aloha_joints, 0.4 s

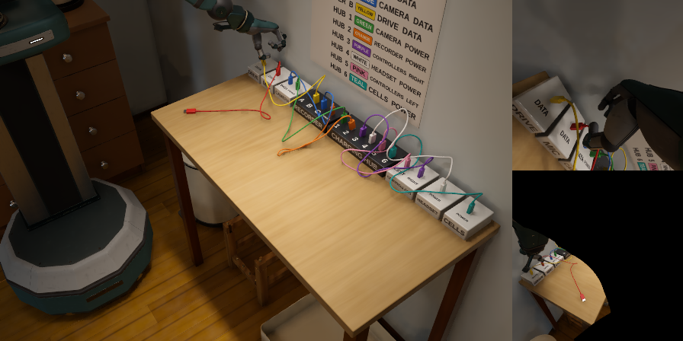R joints -68 73 59 -2 -33, 362 720 99, 41 14 -90, -6 99 13, 17, tips 17 25 106, 17 69 107, 6 44 75. Torso joints 699. Base. Camera 1484 -60 897, -62 38 -68, 56 83 -5
[-1.181, 1.274, 1.021, -0.027, -0.573, 0.17, 0.017, 0.025, 0.106, 0.017, 0.069, 0.107, 0.006, 0.044, 0.075, 0.699, 0.000, 0.000, 0.000]

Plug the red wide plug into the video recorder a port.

[-1.171, 1.202, 1.140, -0.073, -0.598, 0.17, 0.017, 0.024, 0.107, 0.017, 0.070, 0.107, 0.006, 0.044, 0.075, 0.699, 0.000, 0.000, 0.000]
